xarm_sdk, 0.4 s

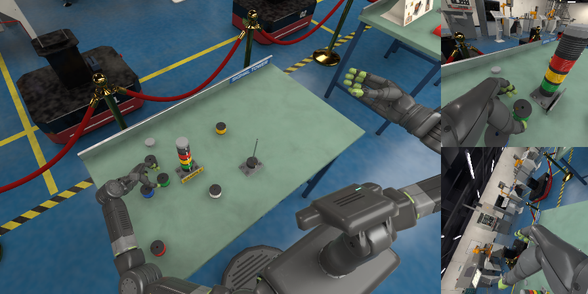R 293 -266 563, 80 59 7, 59 -76 -27, 96, tips 15 -12 123, 21 106 124, 4 106 125, -13 107 122, -28 104 102. L 607 235 59, -22 -60 -77, -94 34 0, 63, tips 15 -7 124, 24 -86 126, 6 -86 125, -10 -41 66, -21 -39 60. Base. Camera 78 272 970, 47 -31 -83, -54 -84 1
right.set_servo_cartesian([292.5, -266.4, 562.8, -75.4, -74.1, -67.6])
right.set_gripper_position(850)
right.move_thumb(14.9, -12.0, 123.1)
right.move_index(21.1, 105.6, 124.2)
right.move_middle(3.9, 106.3, 125.3)
right.move_ring(-12.6, 106.7, 121.6)
right.move_little(-28.1, 104.4, 102.2)
left.set_servo_cartesian([607.1, 235.3, 59.2, -179.8, -39.5, -110.2])
left.set_gripper_position(562)
left.move_thumb(15.1, -7.5, 124.4)
left.move_index(23.8, -85.9, 125.6)
left.move_middle(5.8, -86.0, 125.3)
left.move_ring(-9.7, -40.5, 66.2)
left.move_little(-21.5, -39.4, 59.7)
base.move(0.0, 0.0, 0.0)

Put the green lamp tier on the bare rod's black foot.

right.set_servo_cartesian([292.6, -266.3, 562.9, -75.2, -74.1, -67.8])
left.set_servo_cartesian([600.4, 220.0, 34.6, -179.8, -39.6, -110.2])
left.set_gripper_position(566)
left.move_thumb(15.2, -7.2, 124.4)
left.move_index(23.8, -86.6, 125.6)
left.move_middle(5.8, -86.2, 125.3)
left.move_ring(-9.7, -40.8, 66.2)
left.move_little(-21.4, -39.4, 59.8)
base.move(0.1, 0.1, 0.0)
